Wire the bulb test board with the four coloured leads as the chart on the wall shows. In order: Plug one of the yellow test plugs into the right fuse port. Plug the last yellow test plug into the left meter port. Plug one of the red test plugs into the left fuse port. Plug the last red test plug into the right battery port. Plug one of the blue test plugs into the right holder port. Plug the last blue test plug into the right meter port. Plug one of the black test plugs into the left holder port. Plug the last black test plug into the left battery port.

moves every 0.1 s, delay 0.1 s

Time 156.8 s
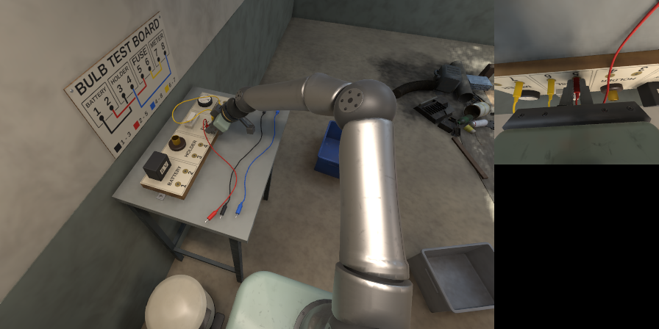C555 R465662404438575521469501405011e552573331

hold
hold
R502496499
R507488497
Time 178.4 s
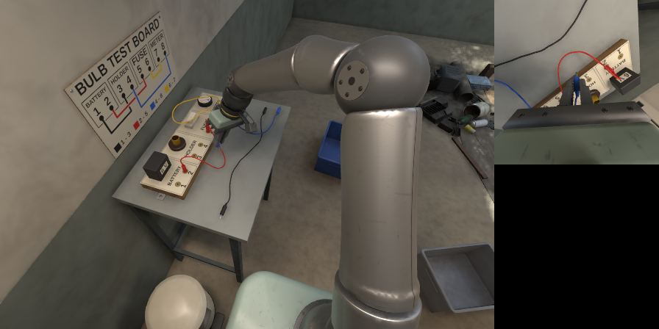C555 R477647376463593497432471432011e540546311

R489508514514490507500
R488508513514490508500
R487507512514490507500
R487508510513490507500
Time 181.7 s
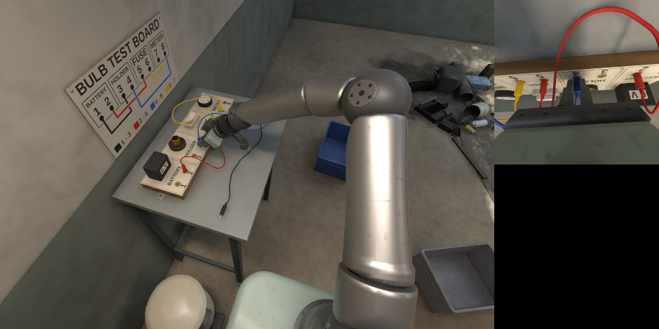C555 R459662388437574523468502405012e552566327

R500499500
hold
hold
hold
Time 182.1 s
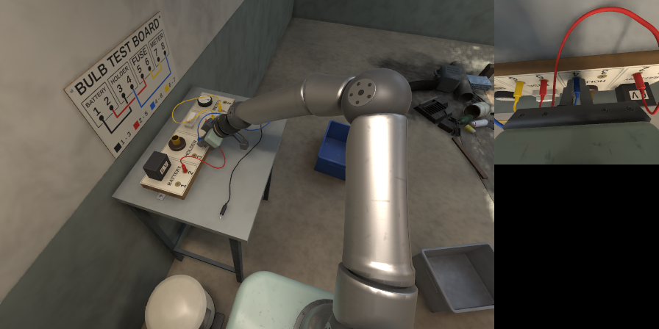C555 R459662388437575522468501405011e552565327

hold
R500498500499500499500
hold
hold
hold
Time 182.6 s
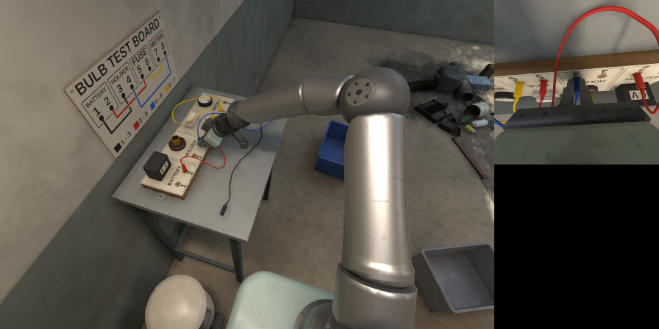C555 R459662388438576521468501405011e551565326

hold
R500500500
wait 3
R500500500500500500517
hold
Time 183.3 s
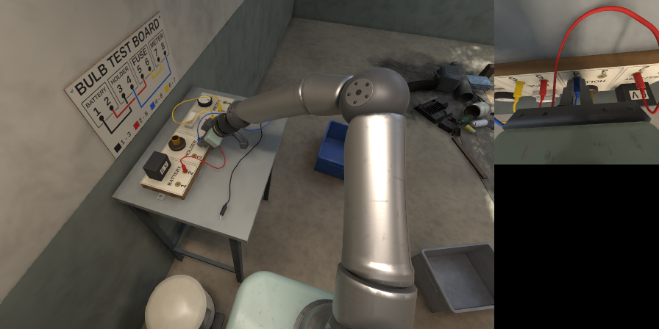C555 R459662388438576521468501405011e551565326

hold
hold
R501500499
R504493498
R509483497
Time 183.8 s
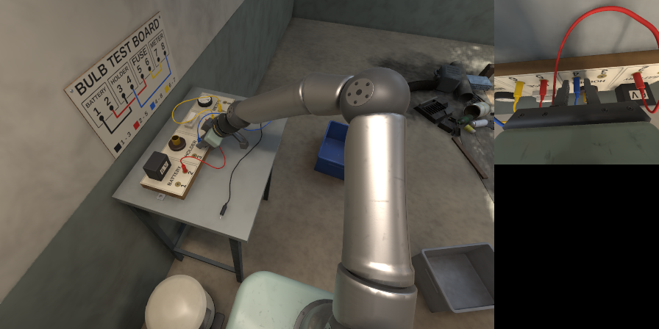C555 R460661388438576521468501405028e551565326

R515473496501498497500
R519467496503495493500
R517469498504493489500
R515476500505491487500
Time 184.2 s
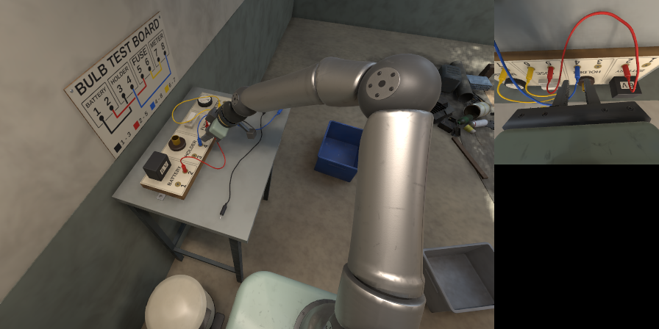C555 R466649386443579521473506404028e554556320

R513479502505490486500
R514481504505491486500
R515483506505491486500
R516484507505490485500
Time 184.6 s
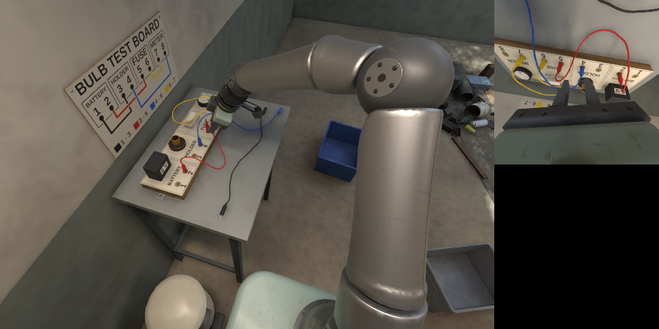C555 R473639387458588520490518402028e548547313

R517485508506490485500
R517486510506491486503
R519489512505491486500
R520491513505491485500
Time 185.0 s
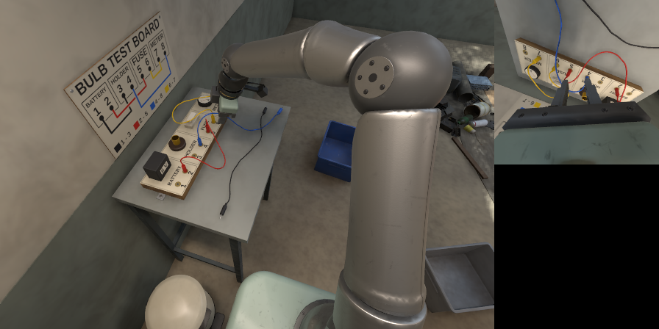C555 R481633391475594523509526404031e543543309

R521493514506491485500
R522494516506491486500
R523497518505490486500
R524499519505490486504
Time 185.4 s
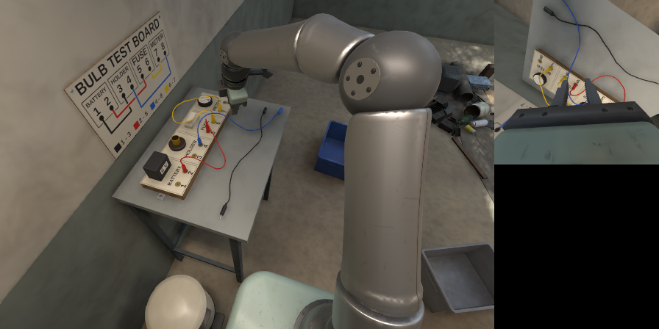C555 R490630398493595529529530409031e540543309

R524500519506491486500
R526502520506491486500
R527505521505491485500
R526507521505491485500
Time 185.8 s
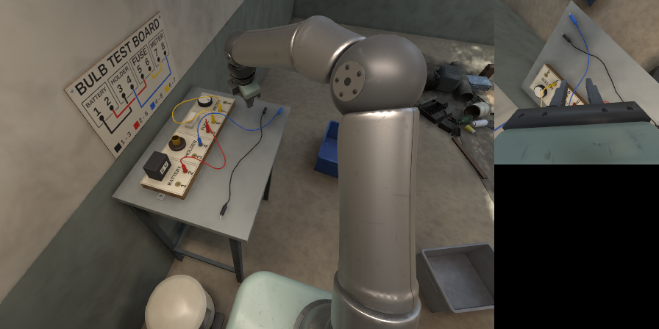C555 R502630407509593536549528417035e538545311

R526508522506491486500
R527509522506491486500
R526512522506490486500
R524514521506490486500
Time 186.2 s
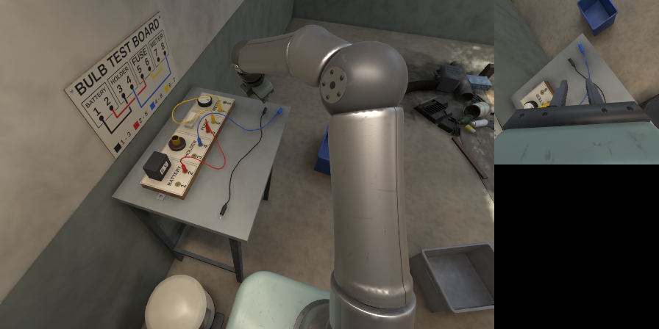C555 R514634417523586546566521428035e536548314

R524517520506491486500
R523518520505491486500
R521519519505491486500
R519522518506491486500
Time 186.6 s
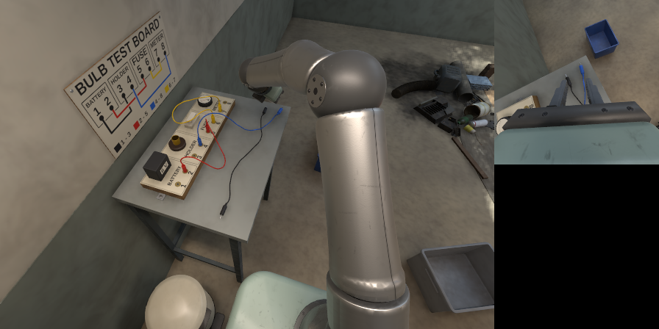C555 R524642426533576557579511440035e534553318

R515525516505492488500
R514527514504493490500
R510524510503496494500
R505518506
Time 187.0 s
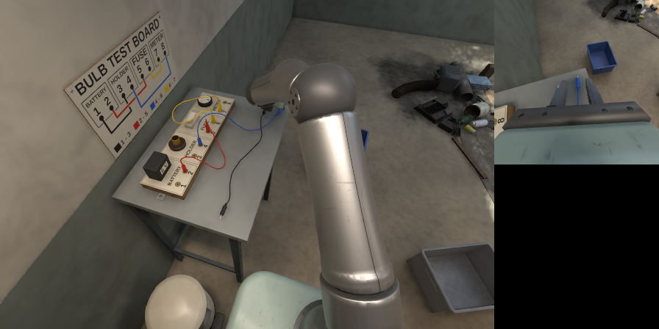C555 R531654433538565565586500450035e529561323

R502509503
R501503501500500500500
hold
hold
R503509505500500500495
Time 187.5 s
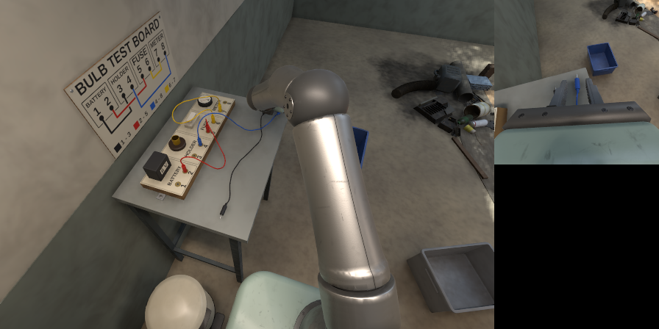C555 R532657434538565566587500450035e527565325

R505519510
R506525511
R504523507501500500500
R503518504
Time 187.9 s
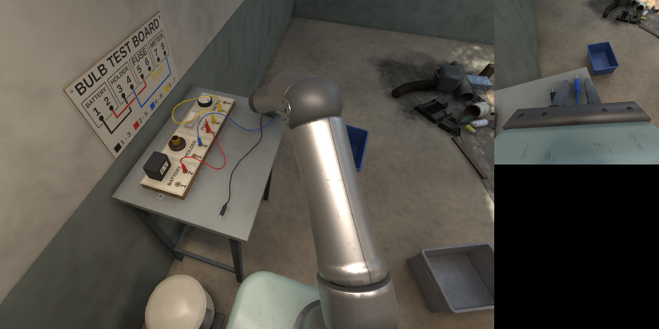C555 R534664437538565566587500450030e528571328

R501513503
R501506502
R500502500
hold
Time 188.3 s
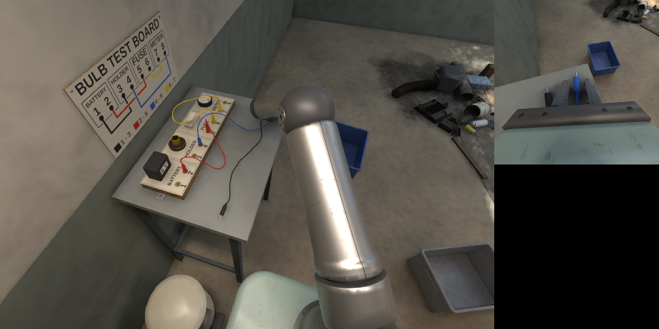C555 R535670439538564567587500450030e527576330

R500500500500500500470
hold
hold
hold
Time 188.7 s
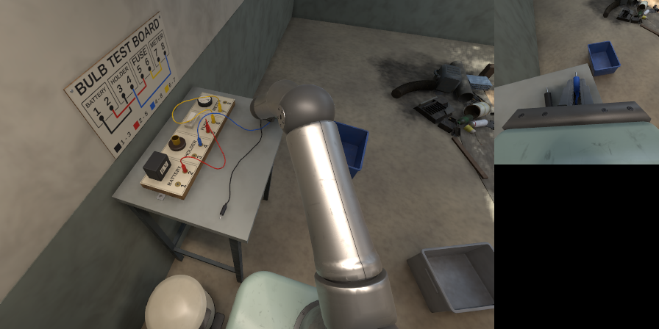C555 R535670439538564567587500450012e527576330

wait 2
R498489500500501501500
R495478500499502503500
R492476500499506507500
R490480501499510512500
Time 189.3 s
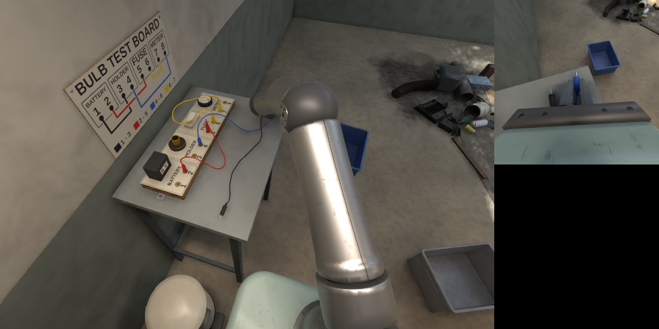C555 R534665439538565566586502449011e528573329

R487484501498511514500
R487486501498511514500
R485488501499512514500
R484489501499512514500
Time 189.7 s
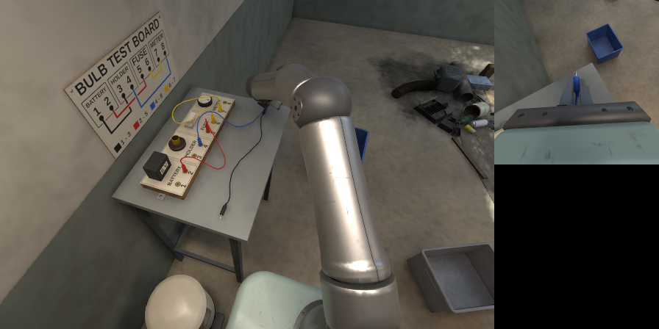C555 R529658439534574558574516435011e532571329

R484490501498511514500
R484491501498511515500
R482492501498511515500
R481493501499511514500
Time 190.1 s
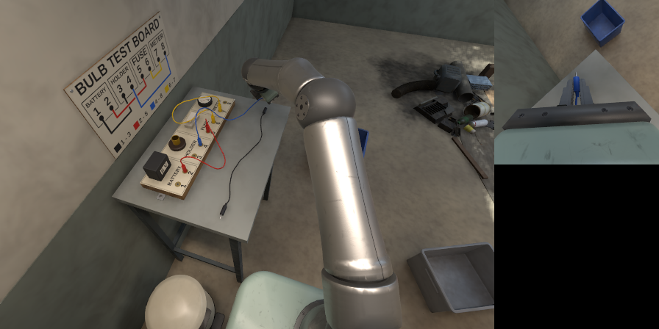C555 R521653439527582551556530423011e534572330

R481494501499511514500
R481494501498511514500
R482495501498512514500
R481496501499512514500
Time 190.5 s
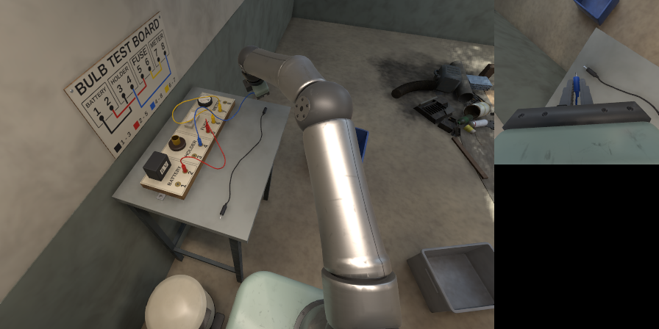C555 R513650440516588545534538414011e534575331

R481495500499511514500
R481497500498511514500
R482498500498511514500
R481498500499511515500
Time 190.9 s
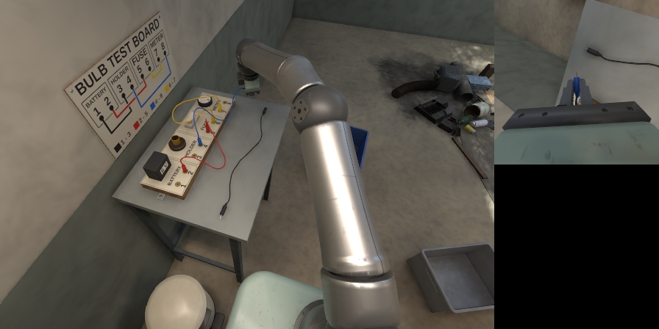C555 R504648440504591541509540409011e533578333

R482498501499512515500
R483500501498511514500
R483501501498511514500
R484500502499512514500
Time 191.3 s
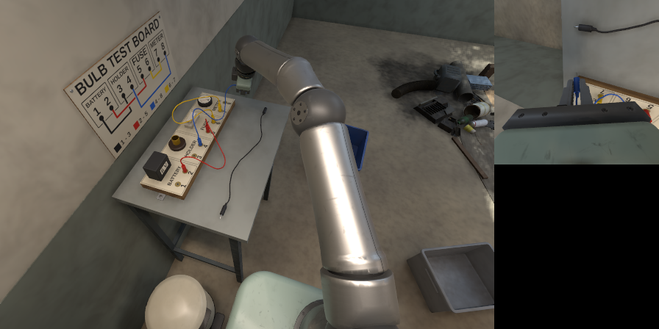C555 R496648440491592539484537409011e534580333

R484501502499511514500
R484503502498511514500
R485504503498511514500
R485504503499511514500
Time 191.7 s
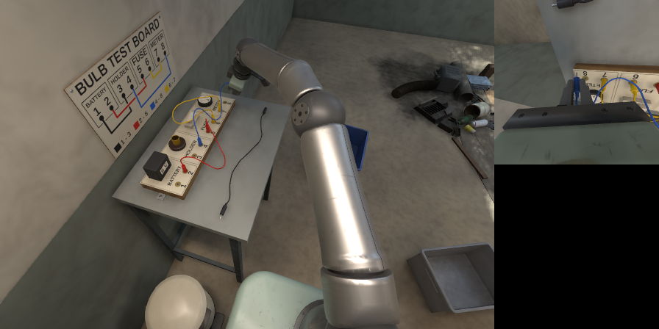C555 R489648441478589540460529413011e534582334

R487504503499511515500
R488504504499511515500
R490506504498512514500
R490506504498511514500
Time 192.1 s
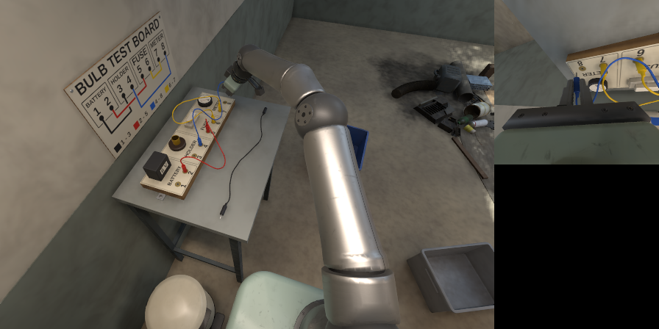C555 R483650443466583543441516421011e536584335

R491507504499510513500
R492509503499509510500
R495509502499505506500
R497508501500502503500
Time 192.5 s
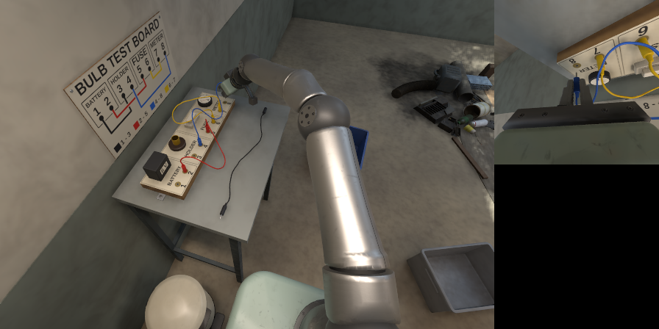C555 R479653444458577547427502432011e538586336

R499505501
hold
hold
hold
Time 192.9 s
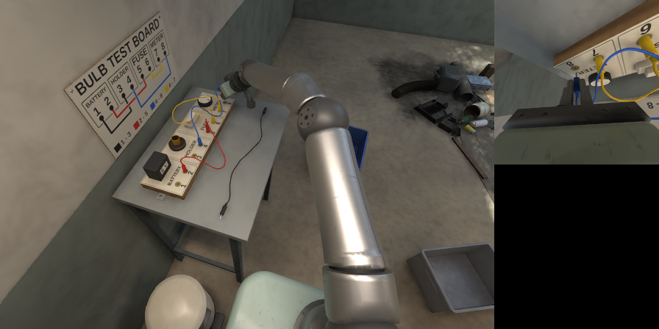C555 R478656445457576548426500433011e538587336

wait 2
R501501500
R501504499502500499500
R501505499503500498500
R501505500
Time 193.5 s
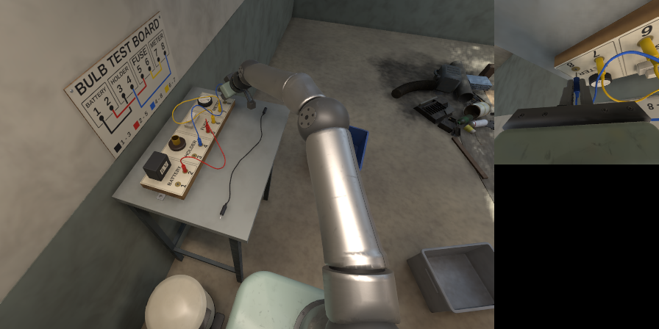C555 R478657444457576549426501433011e538587336

R500505500
R500505500
R500505500
R500506500
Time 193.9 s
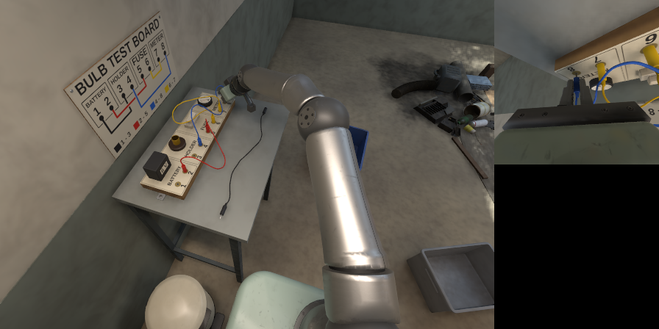C555 R478659445458575550426503433011e538587336

R500507500
R500508500
R500508500
R500510500
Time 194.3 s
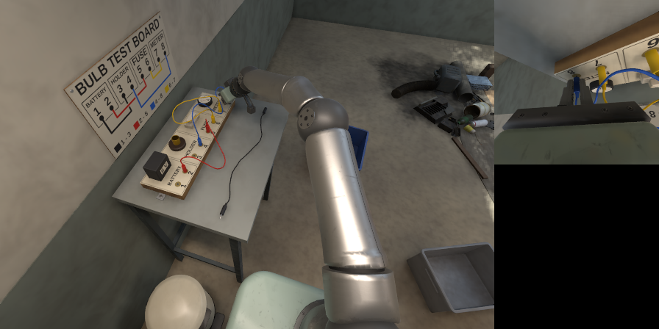C555 R478660445458575551426503433011e538588337

R500511500
R500512500
R500512500
R500515500
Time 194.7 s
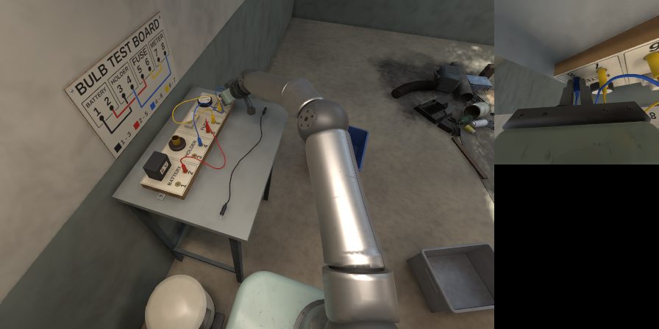C555 R478662445457575551426503433012e539589337

R500517500
R501520500
R500502501499500499500
R500501500498500498500
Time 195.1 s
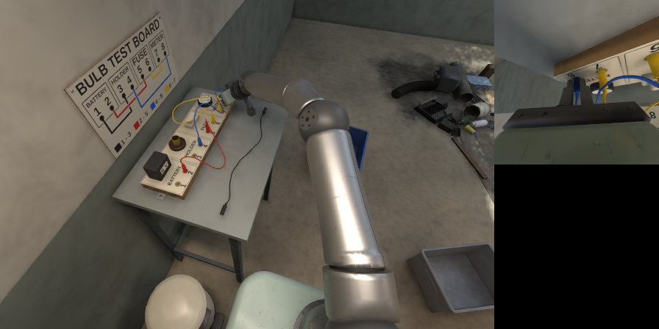C555 R478662445456573552425503433012e539589338

hold
hold
hold
hold
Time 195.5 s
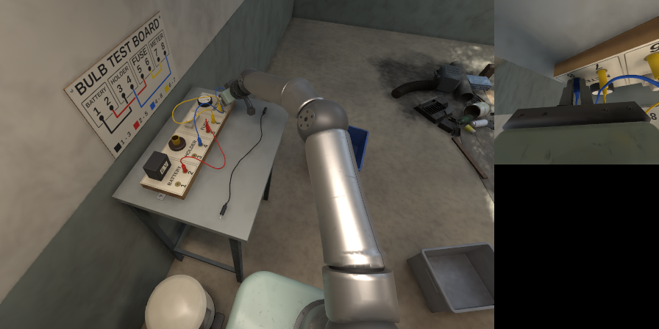C555 R478662445457575551425503433012e539589337

R501500500499500499500
R501499500
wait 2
R501499499500500500516
hold
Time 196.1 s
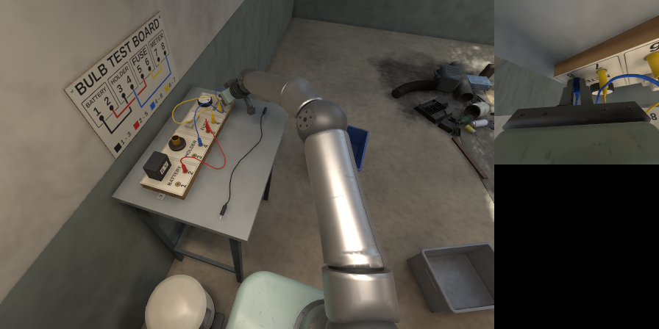C555 R478662445458575550426503433012e538589337

hold
hold
R501495498
R505487494
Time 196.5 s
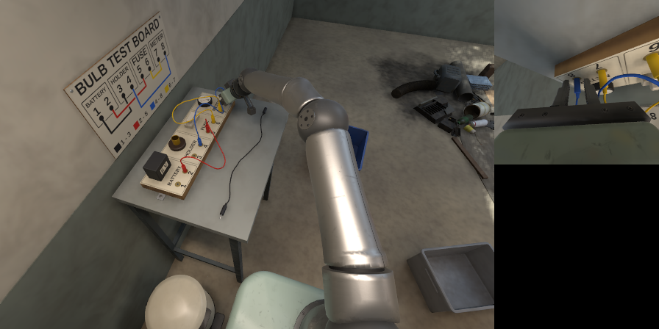C555 R479662444458575550426503433028e539589337

R509477490500498497500
R511469488501494493500
R511469488502491490500
R510475491502489488500
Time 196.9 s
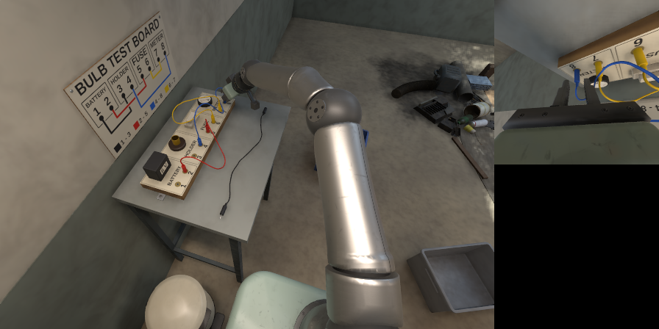C555 R482652441460577549429507430028e542579333

R507481494502488486500
R506483495503488486500
R507484495503488486500
R508484496503488486500
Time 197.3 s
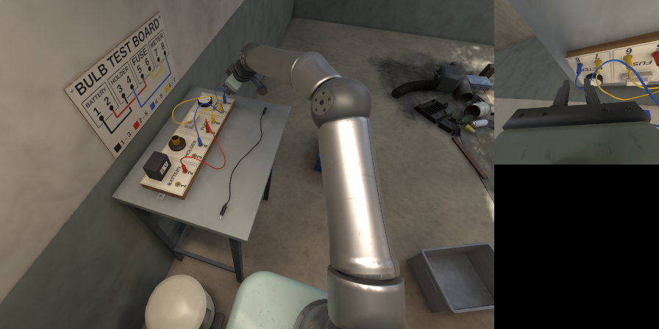C555 R486642437467583546445523420028e541572330

R508486496503488486500
R508487496503488486500
R508488497502489486500
R508489497502489486500
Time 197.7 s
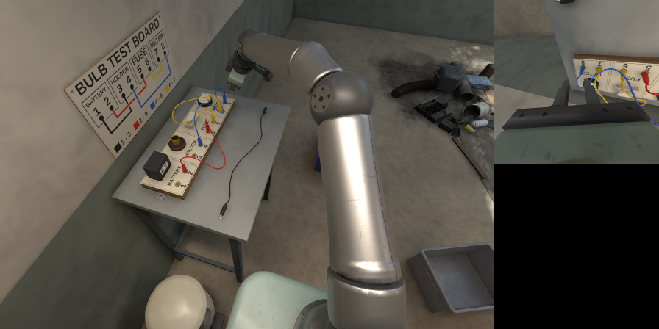C555 R489636435477587545468536413028e539568328

R509491497503488486503
R510493497503488486500
R510494498503488486500
R510495498503488485500
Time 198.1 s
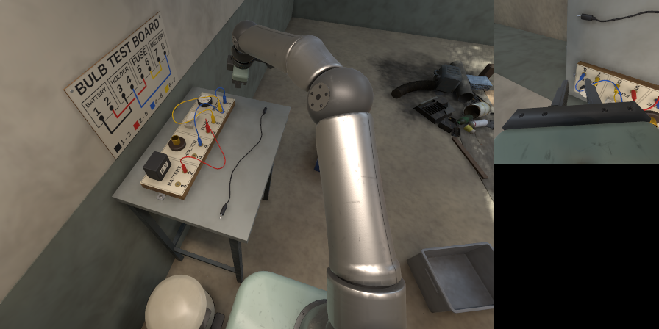C555 R493632434488589545493544411031e537565326

R510496497503488486503
R510498498503488486500
R512499498503488486500
R511501498502488486500
